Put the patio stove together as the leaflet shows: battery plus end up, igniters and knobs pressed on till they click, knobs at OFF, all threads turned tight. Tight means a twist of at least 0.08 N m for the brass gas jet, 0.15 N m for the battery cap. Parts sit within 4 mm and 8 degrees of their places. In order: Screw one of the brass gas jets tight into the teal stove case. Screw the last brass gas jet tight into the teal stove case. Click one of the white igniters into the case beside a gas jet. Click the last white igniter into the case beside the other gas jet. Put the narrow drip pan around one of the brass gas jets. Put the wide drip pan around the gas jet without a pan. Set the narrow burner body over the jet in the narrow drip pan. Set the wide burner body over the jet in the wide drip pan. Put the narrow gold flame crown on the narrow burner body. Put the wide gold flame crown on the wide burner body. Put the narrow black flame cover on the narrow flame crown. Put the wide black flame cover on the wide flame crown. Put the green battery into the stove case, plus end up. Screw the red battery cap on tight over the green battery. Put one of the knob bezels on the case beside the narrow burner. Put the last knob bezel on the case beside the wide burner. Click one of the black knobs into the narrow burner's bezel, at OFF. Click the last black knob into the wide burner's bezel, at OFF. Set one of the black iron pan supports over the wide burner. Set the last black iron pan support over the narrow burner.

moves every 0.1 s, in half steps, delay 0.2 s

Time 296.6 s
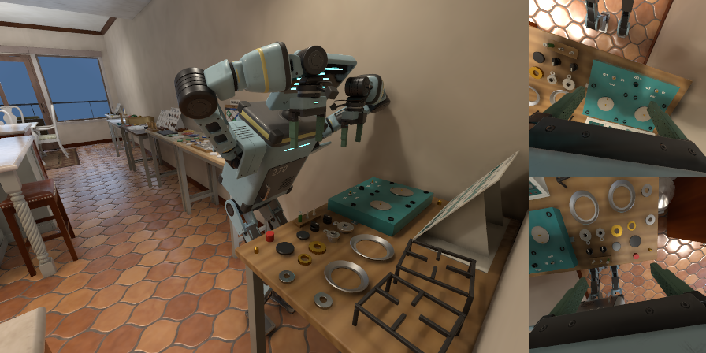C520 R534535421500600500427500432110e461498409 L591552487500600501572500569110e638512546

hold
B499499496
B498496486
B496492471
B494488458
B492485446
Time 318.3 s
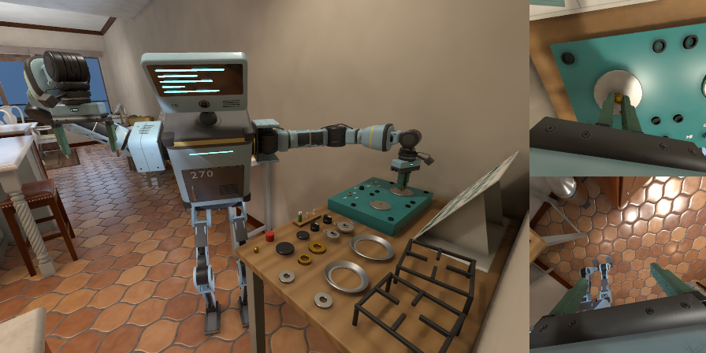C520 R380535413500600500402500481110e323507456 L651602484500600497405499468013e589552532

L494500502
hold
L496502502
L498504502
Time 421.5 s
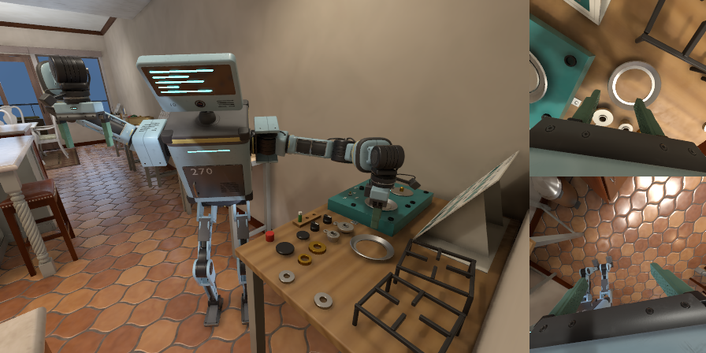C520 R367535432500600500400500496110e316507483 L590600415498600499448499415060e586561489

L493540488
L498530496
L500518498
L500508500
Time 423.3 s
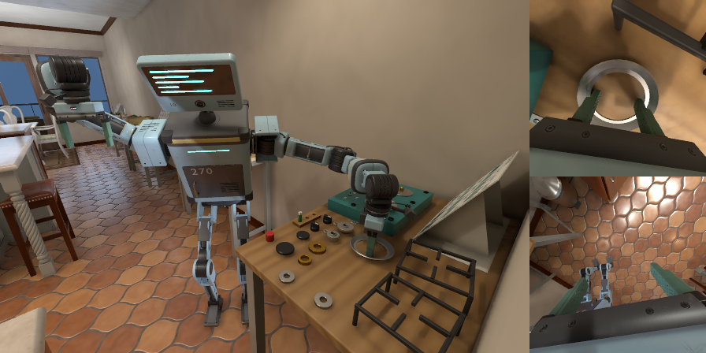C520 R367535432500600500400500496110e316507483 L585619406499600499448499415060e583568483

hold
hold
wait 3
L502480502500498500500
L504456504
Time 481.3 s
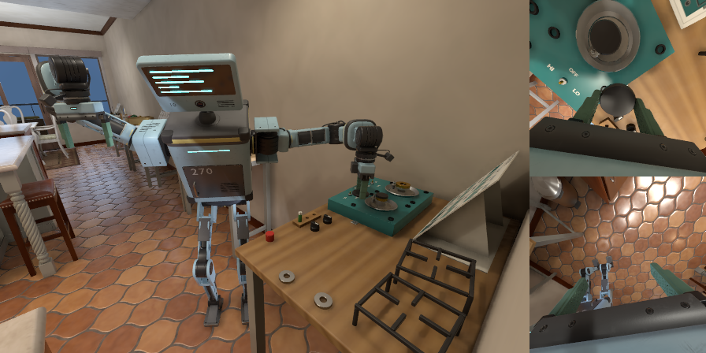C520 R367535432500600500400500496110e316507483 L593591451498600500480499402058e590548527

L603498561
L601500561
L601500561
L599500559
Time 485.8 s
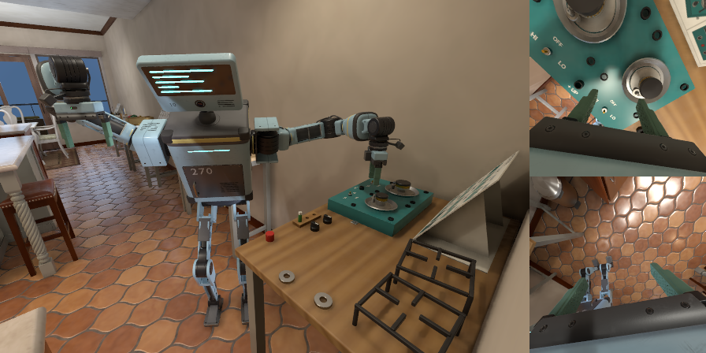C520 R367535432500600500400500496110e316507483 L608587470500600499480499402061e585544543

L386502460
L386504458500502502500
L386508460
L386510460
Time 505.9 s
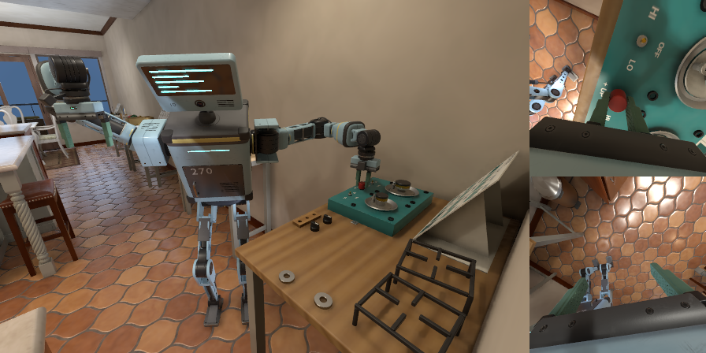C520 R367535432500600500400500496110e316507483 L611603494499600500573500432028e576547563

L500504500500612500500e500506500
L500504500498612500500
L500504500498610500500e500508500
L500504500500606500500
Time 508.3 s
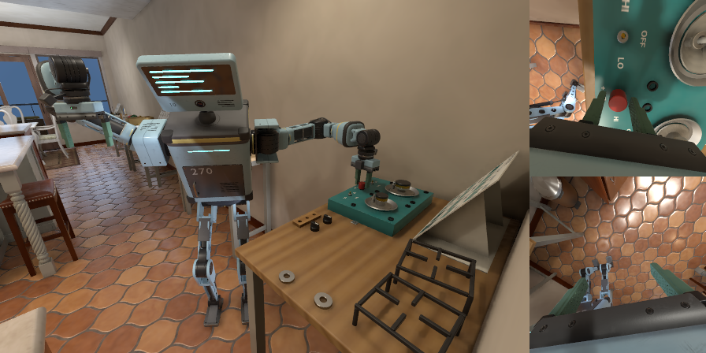C520 R367535432500600500400500496110e316507483 L611602495499600499559500419041e575548563

L500500500500384500500
L500500500500384502500
L500500500500384502500e500492498
L500500500500384500500
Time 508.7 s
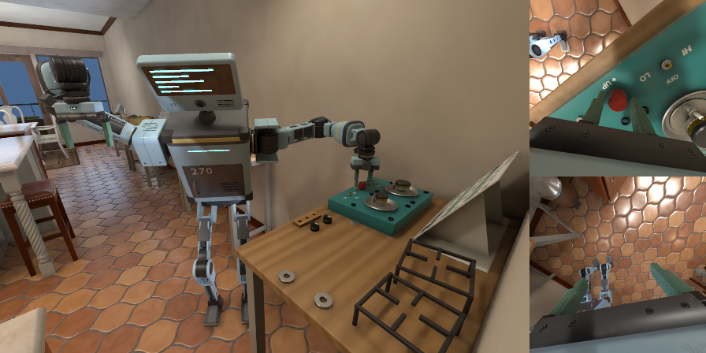C520 R367535432500600500400500496110e316507483 L611602495499600499600501494041e575547563

L500500500500386500500e500498500
L500500500500384500500
L500502500500384500500e500492498
L500500500500384500500
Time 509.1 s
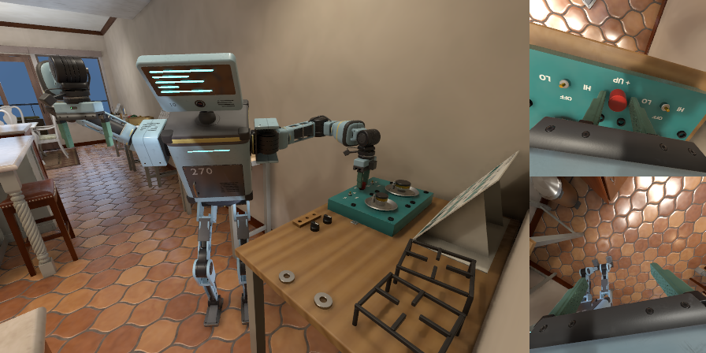C520 R367535432500600500400500496110e316507483 L611602494499600499569502573041e575545563

L500498500500384500500e500496500
L500500500500384500500
L500502500500386500500e500492498
L500500500500386500500
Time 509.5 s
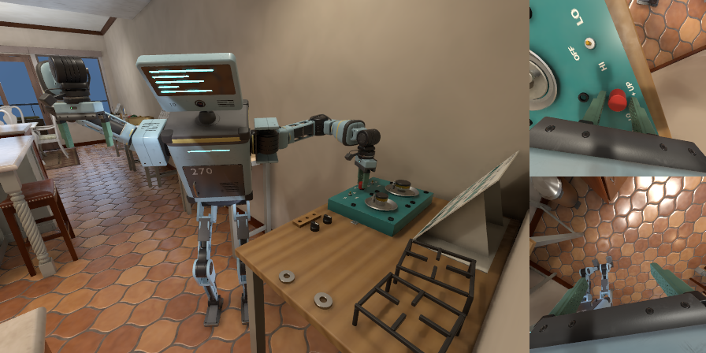C520 R367535432500600500400500496110e316507483 L611602495499600499488501599041e575543563

L500498500500384500500e500494498
L500500500500384500500
L500500500500384500500e500494498
L500500500500390500500
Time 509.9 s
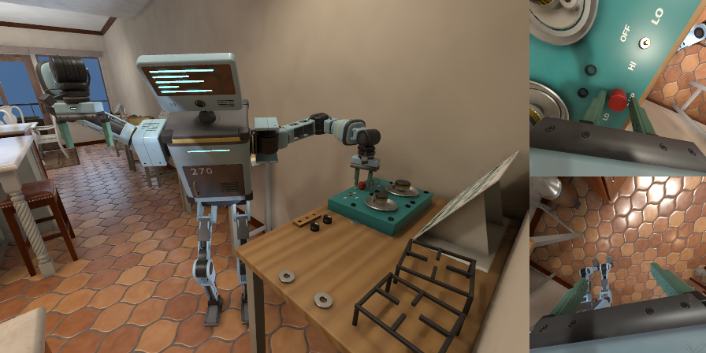C520 R367535432500600500400500496110e316507483 L611602495499600499416499555041e575541563

L500500498500424500500
L500500500500460500460
L500500500500484498460
L500500500500496498467
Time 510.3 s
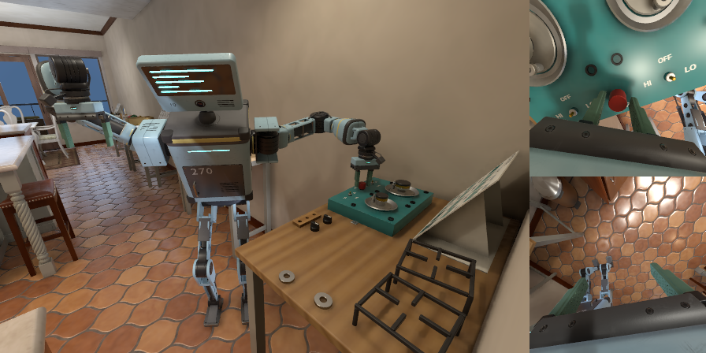C520 R367535432500600500400500496110e316507483 L611602494499600499400498493041e575539562

L500500500500500500500
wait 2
L500500500500548500500e500512504
L500500500500596500500
L500500500500612500500e500512504
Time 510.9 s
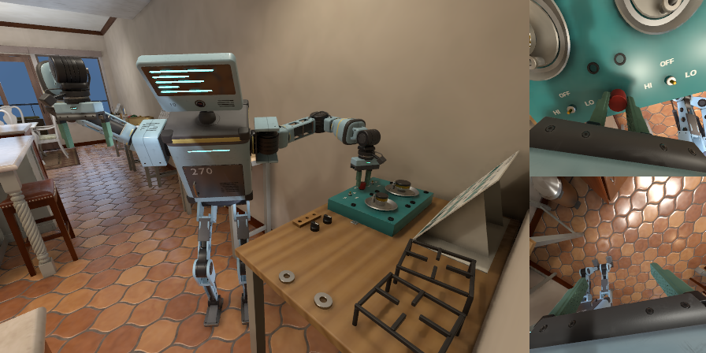C520 R367535432500600500400500496110e316507483 L611602494499600499401499486028e575539562

L500500500498612500500
L500500500500612500500e500510502
L500500500500614500500
L500500500498614500500e500510502
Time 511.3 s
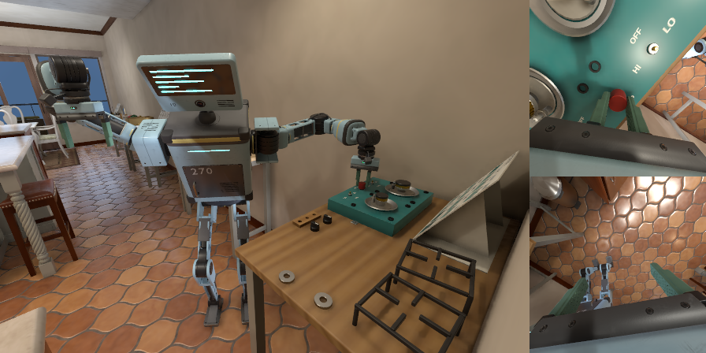C520 R367535432500600500400500496110e316507483 L611602494499600499420500560028e575541563

L500500500500612500500
L500500500500612500500e500508502
L500500502498614500500
L500500502500614500500e500512502
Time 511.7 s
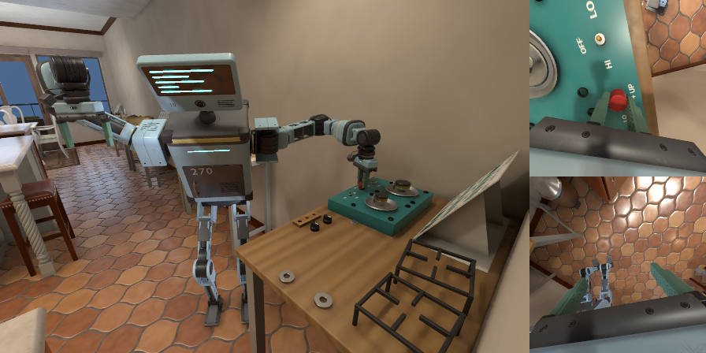C520 R367535432500600500400500496110e316507483 L611602494499600499492501600028e575543563

L500500502500612500500
L500500502500614502500e500508502
L500500502500614502500
L500500502500612502500e500508502
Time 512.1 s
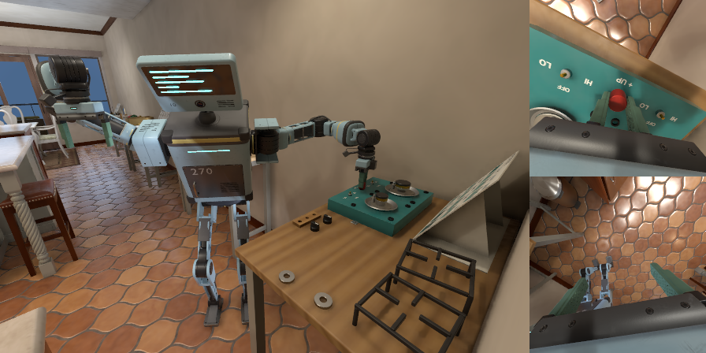C520 R367535432500600500400500496110e316507483 L611602494499600499570501571028e575545563

L500500502500612502500
L500500502500612500500e500510502
L500500502500614502500
L500500502500614502500
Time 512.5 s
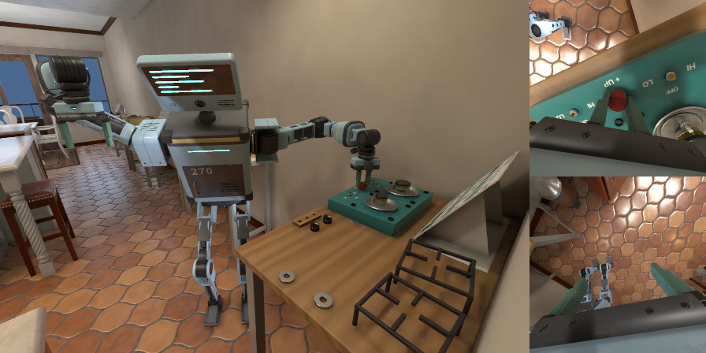C520 R367535432500600500400500496110e316507483 L611602494499600499600501494028e575546563

L500500500500612500500e500506500
L500500500500614500500
L500500502500614500500e500506500
L500502502500614500500
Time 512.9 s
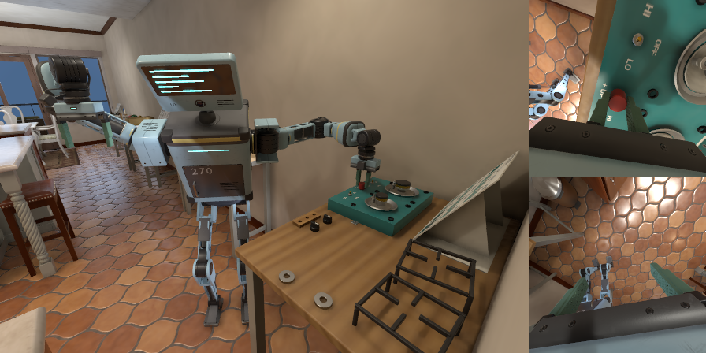C520 R367535432500600500400500496110e316507483 L611603494499600499561500421028e575547563

L500502500500612500500e500510502
L500502500500614500500
L500502500500610500500
L500502500500588500500e500504500
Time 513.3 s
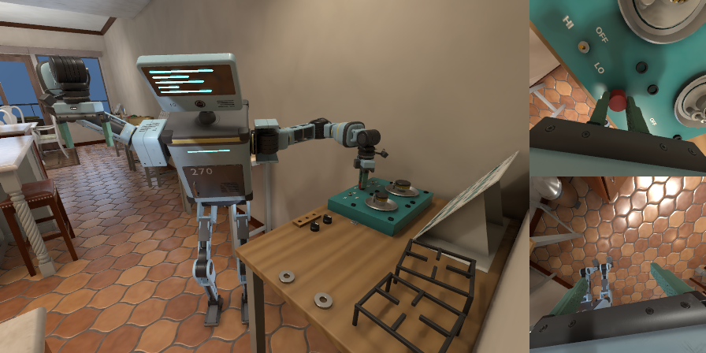C520 R367535432500600500400500496110e316507483 L611603494499600499480499402028e576549563

L500502500500562500500
L500502500500534500500
L500500500500512500500
hold
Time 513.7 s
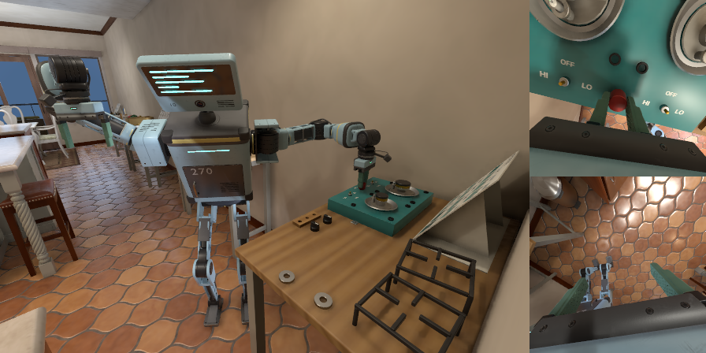C520 R367535432500600500400500496110e316507483 L611603494499600499424499435028e576549563

hold
L500500500500500500513
hold
hold
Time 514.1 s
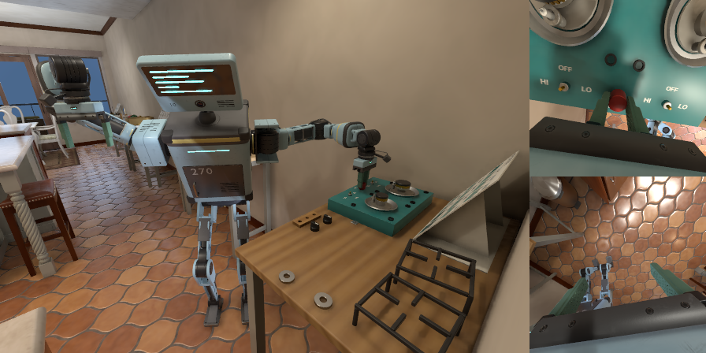C520 R367535432500600500400500496110e316507483 L611603494499600499420499440028e576549563

hold
L500500500500474500500
L500500500500428500500e500500500
L500500500500394500500
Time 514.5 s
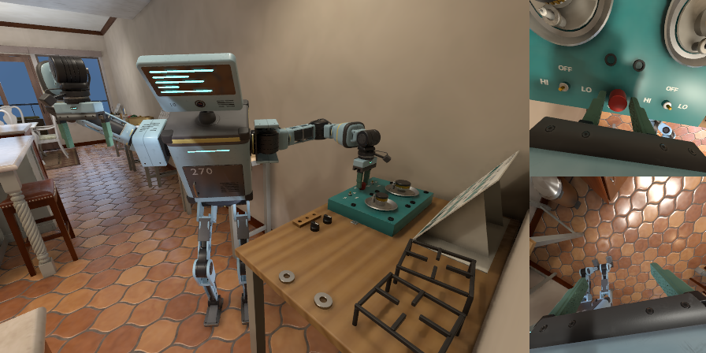C520 R367535432500600500400500496110e316507483 L611603494499600499422499438041e576549563

L500500500500386500500e498500504
L500498500500384500500
L500498500500384500500e500498500
L500500500500384500500
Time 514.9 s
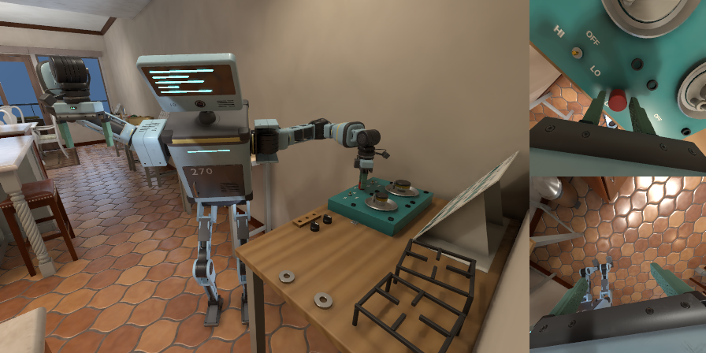C520 R367535432500600500400500496110e316507483 L611603494499600499487499401041e576549563

L500500500500384500500e500496500
L500500500500386500500
L500500500500384500500e500496500
L500500500500384500500
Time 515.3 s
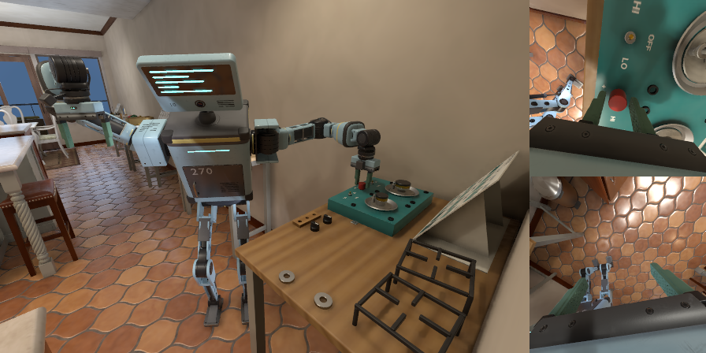C520 R367535432500600500400500496110e316507483 L611602494499600499568500427041e575548563

L500500500500384500500e500496500
L500500500500384500500
L500500500500384500500e500496500
L500500500500384500500
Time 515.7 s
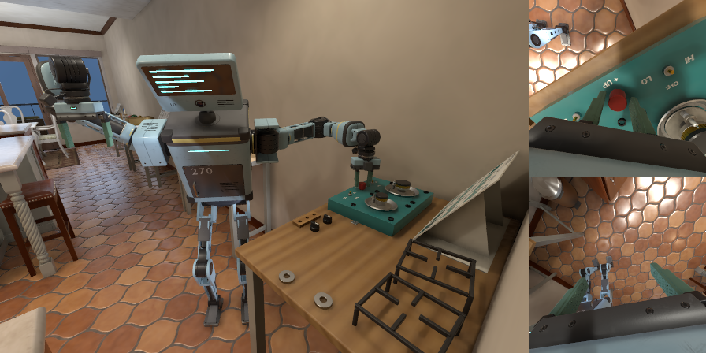C520 R367535432500600500400500496110e316507483 L611602494499600499600501505041e575546563

L500500500500386500500e500494498
L500500500500384500500
L500498500498384500500e500494498
L500498500498384500500
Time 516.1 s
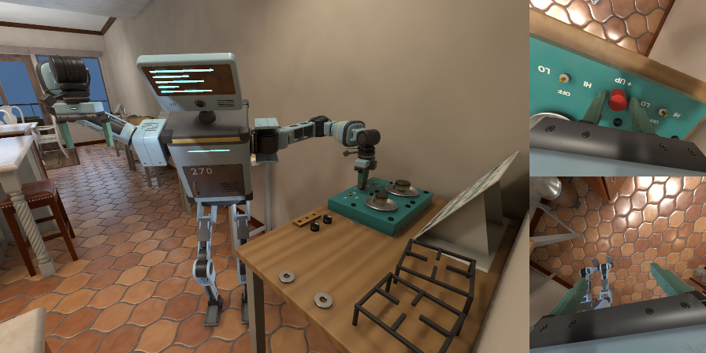C520 R367535432500600500400500496110e316507483 L611603494499600500560501580041e575545563

L500500500500386500500e500496500
L500502500500386502500
L500500500500384500500e500494498
L500500500500384500500
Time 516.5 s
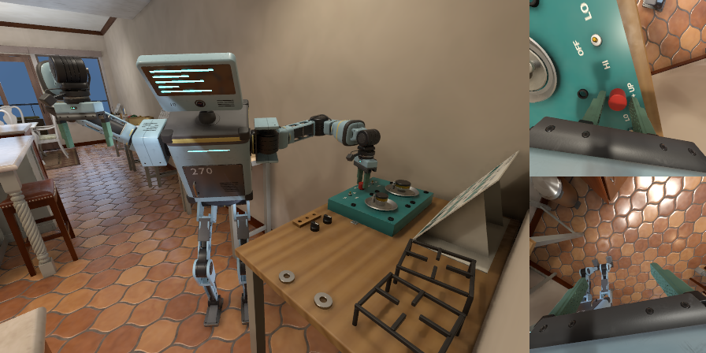C520 R367535432500600500400500496110e316507483 L611602494499600499477501597041e575543563

L500500500500384500500e498494502
L500500500500384500500
L500500500500384500500
L500500500500406500500e500494498
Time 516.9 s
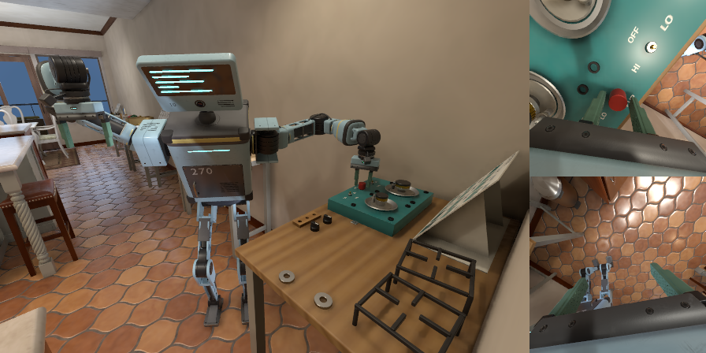C520 R367535432500600500400500496110e316507483 L611602495499600499416499554041e575542563

L500500500500442500500
L500500500500474500460
L500500500500492500460
L500500500500498500468
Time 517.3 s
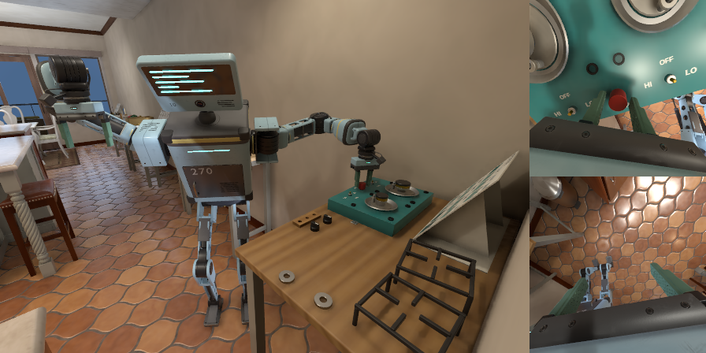C520 R367535432500600500400500496110e316507483 L611602495499600499401499487039e575540563

hold
hold
hold
L500500500500548500500
L500500500500596500500e500512504
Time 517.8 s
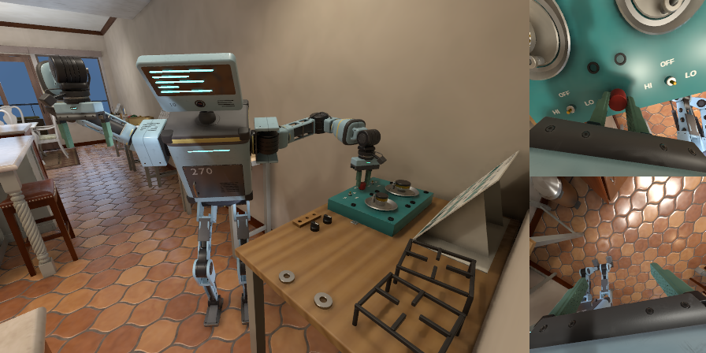C520 R367535432500600500400500496110e316507483 L611602495499600499401498485028e575540563

L500500500500612500500
L500500500498614500500
L500500500498614500500e500510502
L500500500500612500500
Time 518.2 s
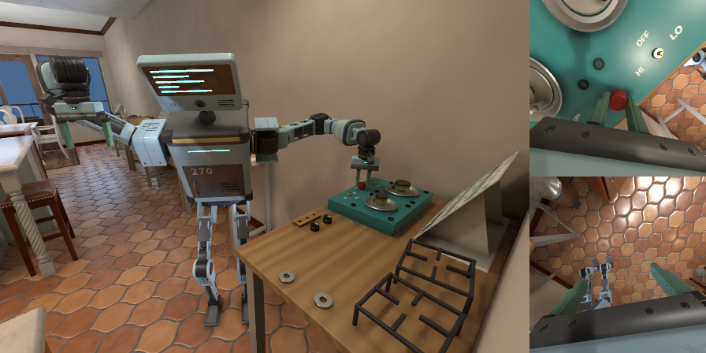C520 R367535432500600500400500496110e316507483 L611602495499600499414499550028e575541563

L500500500500612500500e500514504
L500500500498614500500
L500500500498614500500
L500500500498612500500e500510502
